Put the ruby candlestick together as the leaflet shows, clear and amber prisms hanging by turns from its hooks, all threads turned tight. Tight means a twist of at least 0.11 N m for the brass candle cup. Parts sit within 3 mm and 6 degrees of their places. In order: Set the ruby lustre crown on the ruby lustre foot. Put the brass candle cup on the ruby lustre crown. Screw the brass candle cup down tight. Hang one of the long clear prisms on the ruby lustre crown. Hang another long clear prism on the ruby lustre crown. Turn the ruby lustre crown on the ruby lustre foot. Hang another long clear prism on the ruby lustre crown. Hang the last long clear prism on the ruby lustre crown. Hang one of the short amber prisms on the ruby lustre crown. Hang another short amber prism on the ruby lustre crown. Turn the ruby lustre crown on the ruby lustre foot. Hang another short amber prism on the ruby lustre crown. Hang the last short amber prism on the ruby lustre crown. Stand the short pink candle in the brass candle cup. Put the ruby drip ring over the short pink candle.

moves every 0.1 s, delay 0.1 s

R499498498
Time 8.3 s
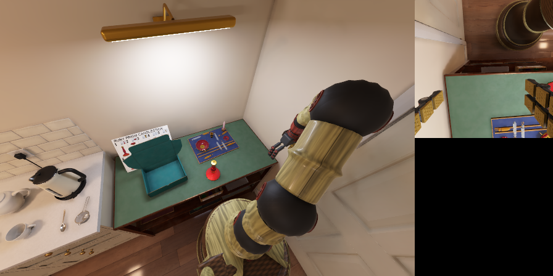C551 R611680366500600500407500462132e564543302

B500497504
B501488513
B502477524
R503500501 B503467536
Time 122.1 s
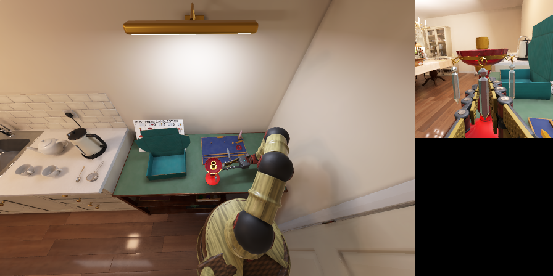C551 R530728368403500474474500597016e582630355

R497502498
R498501499
hold
hold
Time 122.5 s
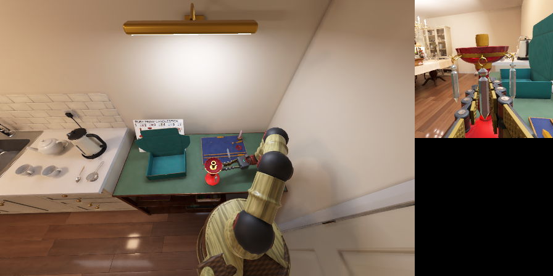C551 R529730368403500474474500597016e581631355

hold
R500499498500500500517
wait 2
R499498499
hold
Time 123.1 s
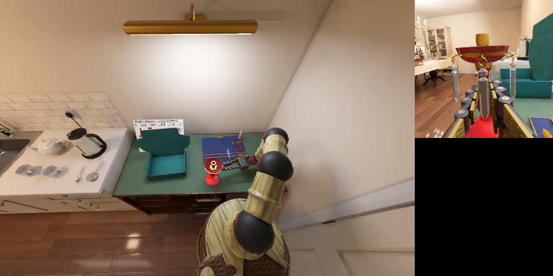C551 R529730368403500474474500597019e581631355

hold
hold
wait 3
R503498499
R507498501
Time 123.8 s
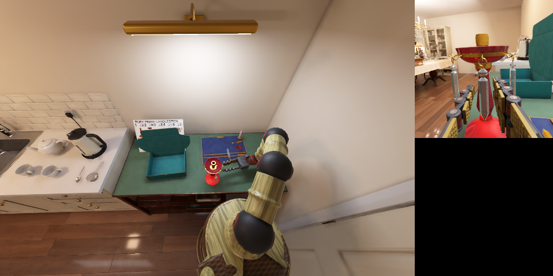C551 R529730368403500474474500597033e581631355

R512499503501499498500
R515500506502497497500
R516501511504495494500
R514503514506493490500
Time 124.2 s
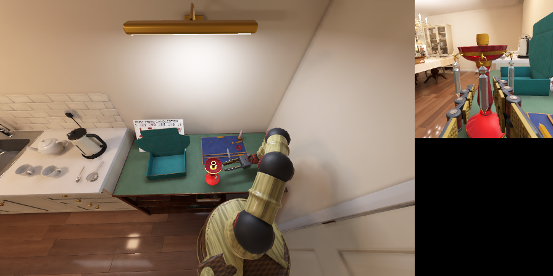C551 R534730370404502473473499596033e583631355

R509505517509490486500
R505507518512487484500
R503507519514486483500
R503507519514486483500
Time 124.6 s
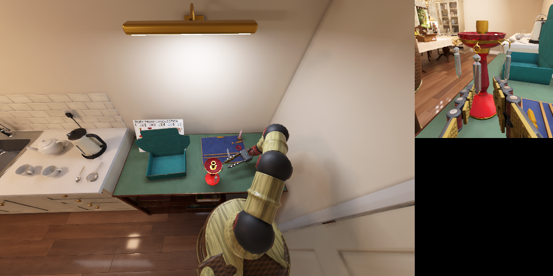C551 R539733377411524461459494591033e579625357

R504506520515485483500
R504507520516484484500
R504507520517484485500
R504507520517484485500
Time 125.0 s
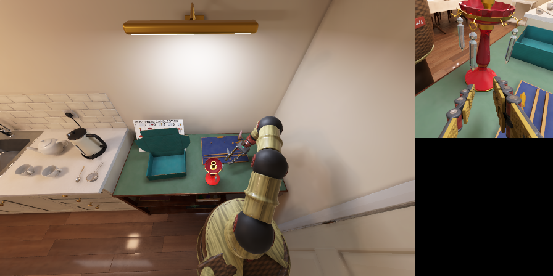C551 R541737386430553452437488577033e569616360

R504506520517484486500
R504506520518483487500
R504507520519482487500
R504507521519482488500
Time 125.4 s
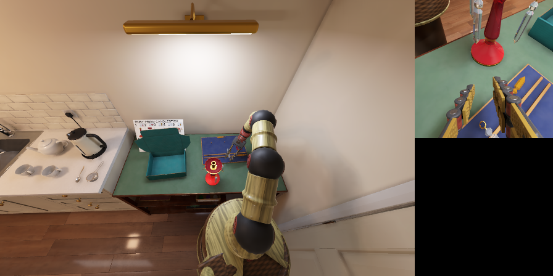C551 R543740395455577454418486556033e559608360

R504506521520481489500
R504506521520481489500
R505506522520481490500
R504506522520481491500
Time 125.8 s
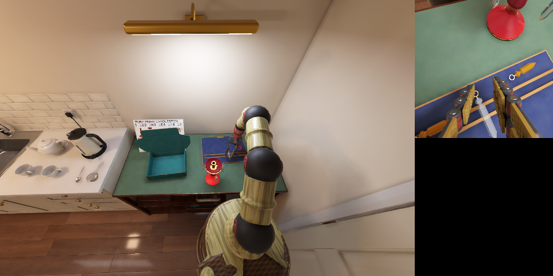C551 R545744405481593470404489527033e549600358

R503505519518482492500
R503504516516485493500
R502502511512489495500
R501501506508493497500
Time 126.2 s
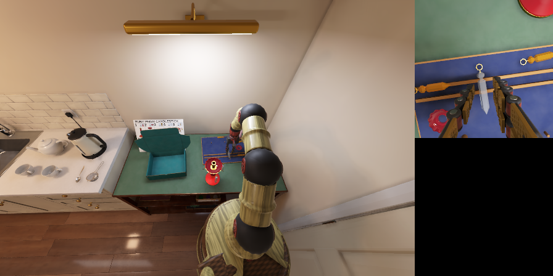C551 R547747415497600493400497499033e544596355

R501500501504496499500
R500499499
hold
hold
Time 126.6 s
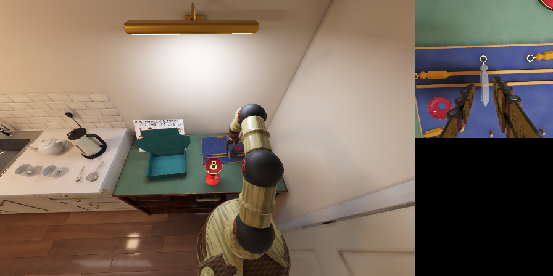C551 R548748417500600500400500491033e543595354

hold
hold
R500498498
R501499498
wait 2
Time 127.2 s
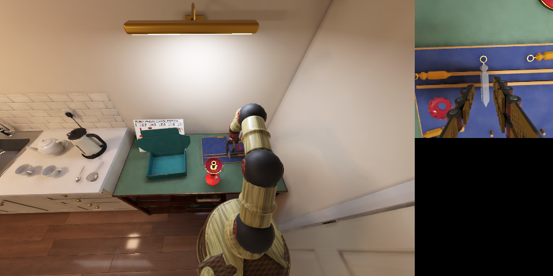C551 R548748417500600500400500492033e543595354

hold
R499503498
R498509498
R498514498
R499516499
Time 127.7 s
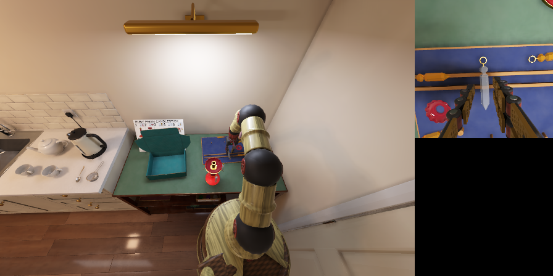C551 R548751417500600500400500492033e543597355

R499515498
R500511499
R500506499
R500504498
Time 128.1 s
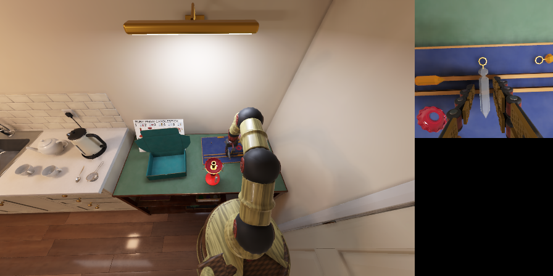C551 R548758416500600500400500492033e543602356

hold
hold
hold
R499499499500501499467
hold
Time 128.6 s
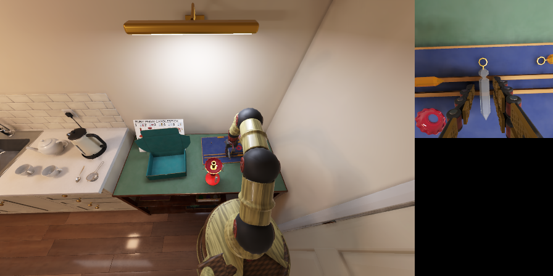C551 R548758416500600500400500492033e543603357

R499499498500500500500
hold
hold
hold
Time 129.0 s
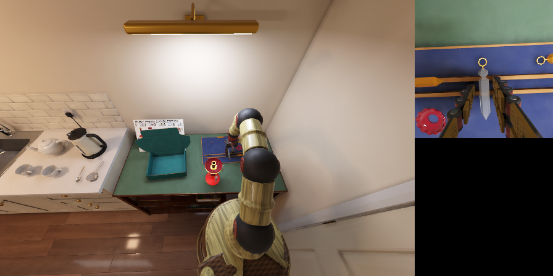C551 R547758417500600500400500492031e543603357

hold
hold
hold
hold
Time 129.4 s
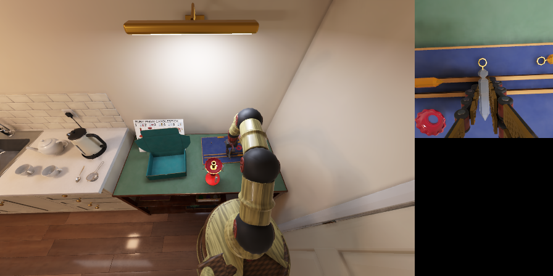C551 R548759416500600500400500492017e543603357

hold
hold
R500494499
R499489499
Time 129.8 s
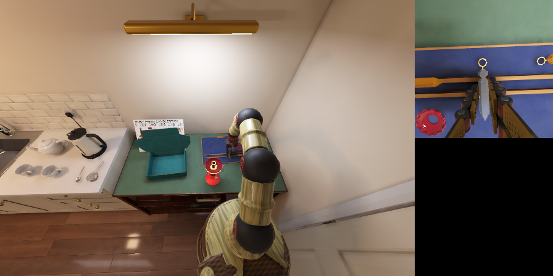C551 R547759416500600500400500492016e543603357

R498481498499498500500
R497473496497496499500
R493464494494492498500
R489458491490489497500
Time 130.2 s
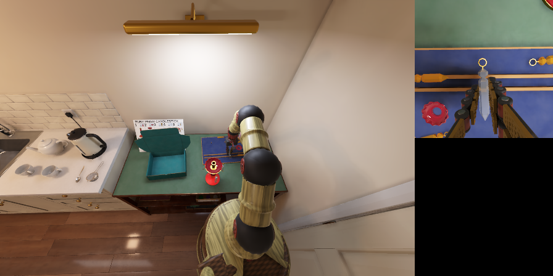C551 R547750415501600497401501488016e542598355

R483455488488486496500
R479453486486483495500
R474454483485482494500
R471457481485482493500
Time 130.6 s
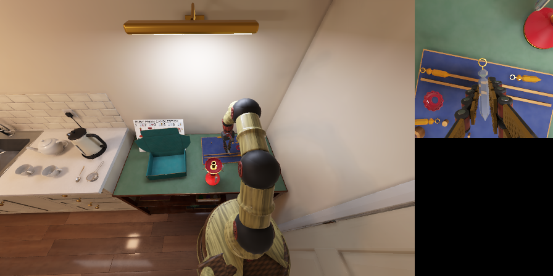C551 R539731411510598481406503466016e536588352

R468461480486482492500
R465462480486482491500
R462465478486483490500
R461468477487483490500
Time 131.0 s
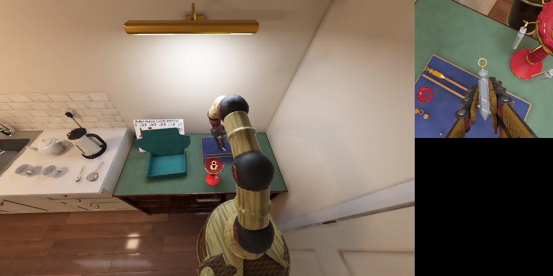C551 R526715403528590467419504442016e522582349

R460472477488483489500
R459475476488483488500
R458479474488483487500
R458482473489482486500
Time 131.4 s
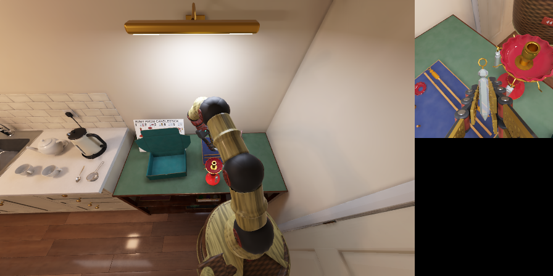C551 R509704393551577463437504422016e506581345

R458487472490482485500
R460491471491482485500
R464496471492481484500
R468502471493481483500
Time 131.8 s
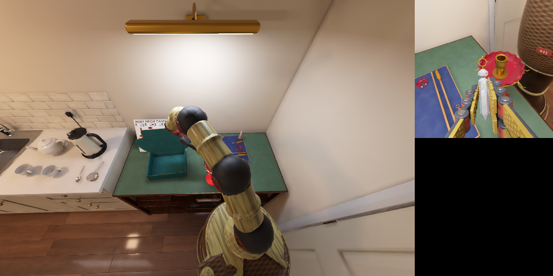C551 R491699382575559471461503408016e486586339

R473509471494482482500
R478514471495482482500
R486521472497482483500
R493526472498482483500
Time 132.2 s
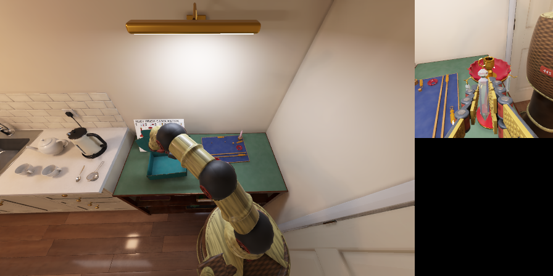C551 R480704370593534490489502401016e468599331

R502532473499483483500
R507535476500483484500
R512534480501485486500
R513530483501488489500
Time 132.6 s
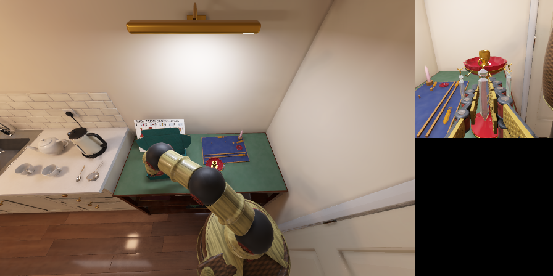C551 R480718360598510515515501401016e455617322

R512522488501492493500
R509513493501495496500
R505505497
R502501498
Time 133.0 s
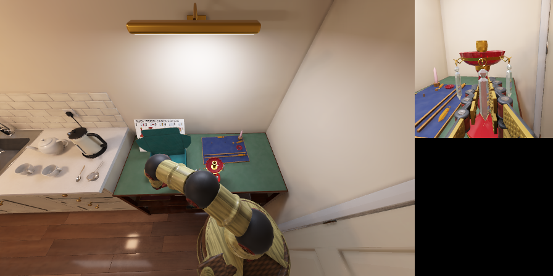C551 R484727356597499525525500403016e451630318

hold
hold
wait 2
R503498500
R503498501
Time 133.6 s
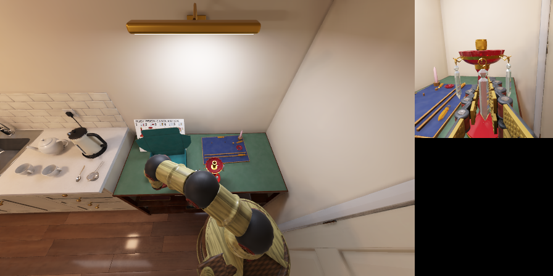C551 R484727356597500525525500403016e450631317

hold
hold
hold
R505498500
R509497502
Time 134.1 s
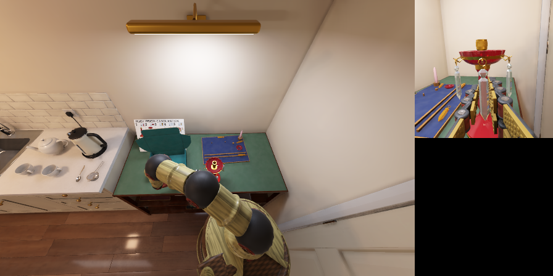C551 R484727356597500525525500403016e450631318

R513497504
R514498504
R512499503
R508500502
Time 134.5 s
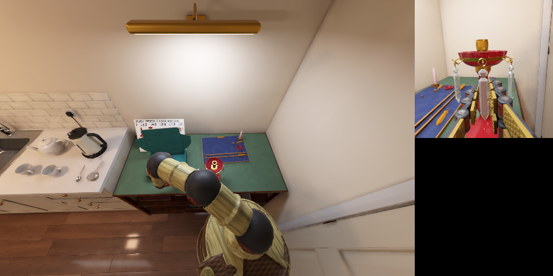C551 R488727358597500525525500403016e452629320

R506502501
R505502500
R504502500
R503501500
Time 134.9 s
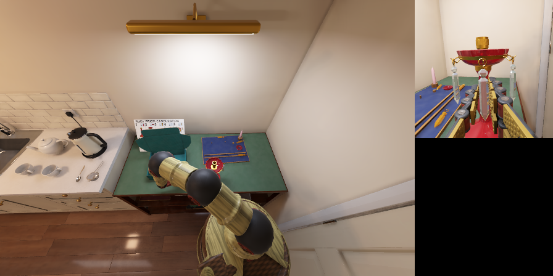C551 R491728358597500525525500403016e453630321

hold
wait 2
R501499499500500500517
hold
hold
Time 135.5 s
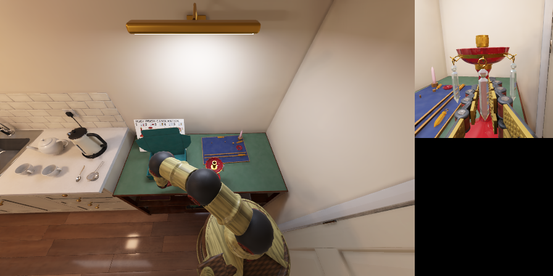C551 R491729359597500525525500403016e453631321

hold
hold
hold
hold
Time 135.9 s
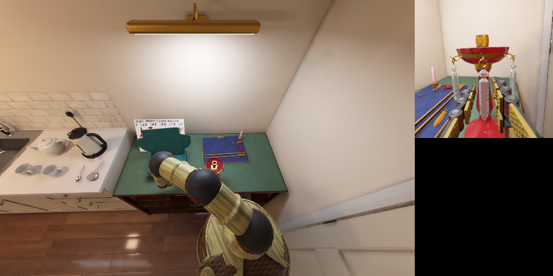C551 R491729358597500525525500403033e453631321

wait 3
R498498498
R494498497
R488495497499500501500
R484491498498502502500
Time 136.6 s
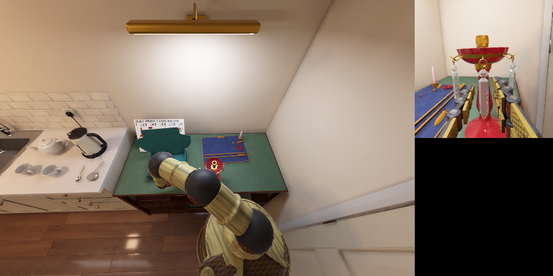C551 R489729358597499525525500403033e452631320

R481483500495505504500
R483475504492507505500
R489465510488510508500
R497459515486513511500
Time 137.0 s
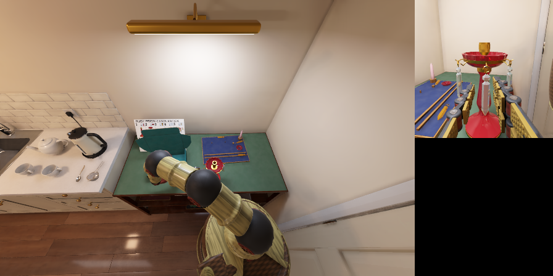C551 R482722358598506519520494402033e452624320

R506458520485514513500
R514462523484514515500
R522469525485514516500
R529475526486513517500
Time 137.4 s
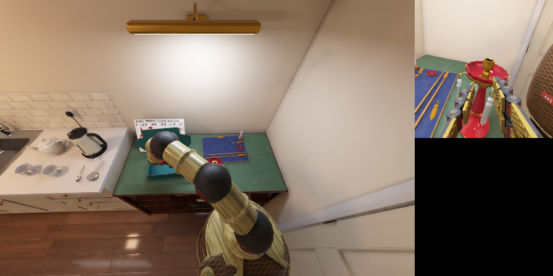C551 R483706366596527497504474404033e463603328

R536482526488512518500
R539487527490511518500
R543494525492510518500
R544499525494509519500
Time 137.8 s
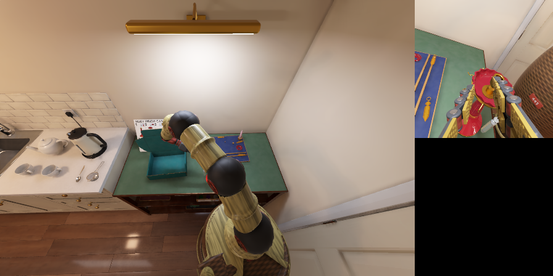C551 R497698378583548473496456410033e482588338

R545504524496508519500
R545508523497506518500
R545512522499505517500
R544515521501506517500
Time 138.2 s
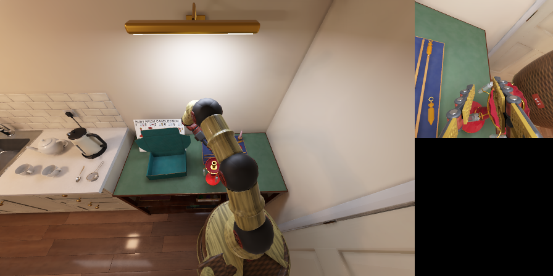C551 R516700388563566459499449414033e502582346

R544518520502505517500
R544520520504504517500
R542523518506504516500
R541525517507504515500
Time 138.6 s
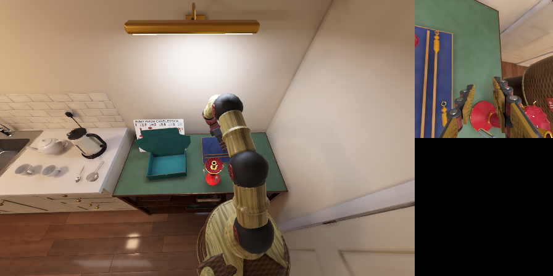C551 R534709397541580457505451413033e520582351

R540527516508503514500
R538529515510503513500
R536532514512503512500
R535533513514503511500
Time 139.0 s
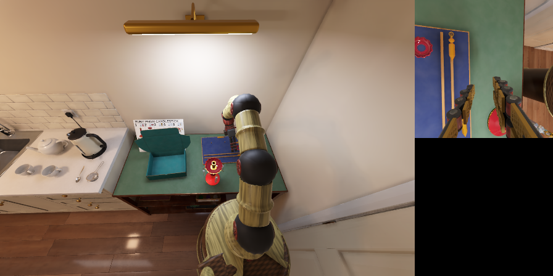C551 R549720404522590463509460409033e537585354

R534535512515503509500
R533535511516503508500
R528533509516503506500
R523528507514502504500
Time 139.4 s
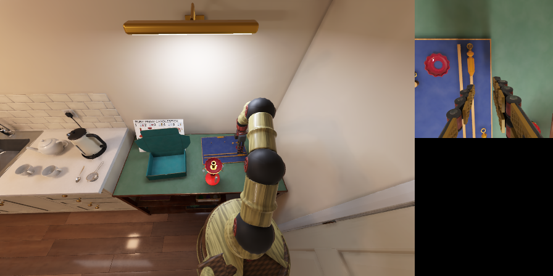C551 R566737411504598483509483402033e552590355

R515520504511502502500
R508512502508501500500
R503505500
hold
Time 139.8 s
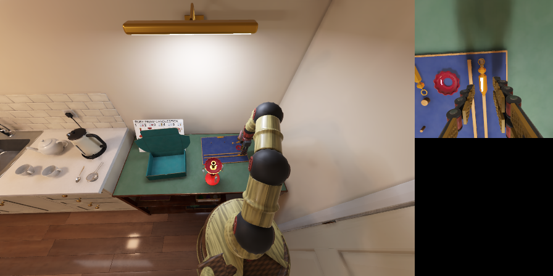C551 R574747414500600499506499400033e558594354

hold
hold
hold
hold
R497498498
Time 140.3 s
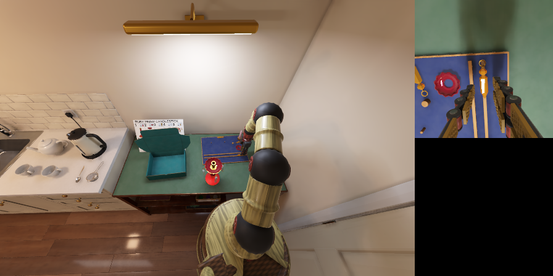C551 R574748414501600500507500400033e559594354

hold
R498498498
hold
hold
R500504499
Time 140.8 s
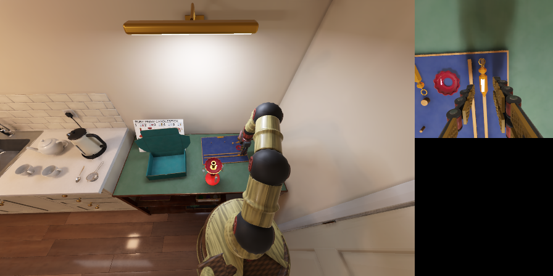C551 R574748414501600500507500400033e559594354

R499510499
R499515499500499501500
R499516500
R499515499
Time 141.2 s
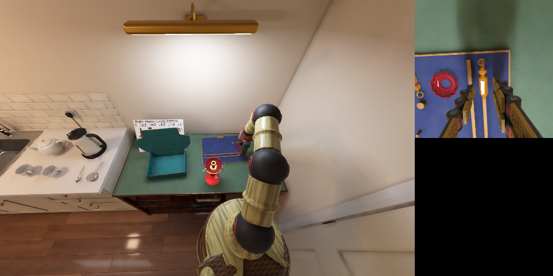C551 R574752414500600500507500400033e559597355

R499510499
R499506499
R499504498
R500501498
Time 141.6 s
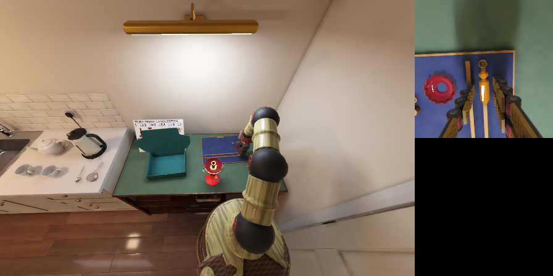C551 R573758414500600499508499400033e559602357

hold
hold
R499499499500500500467
hold
hold
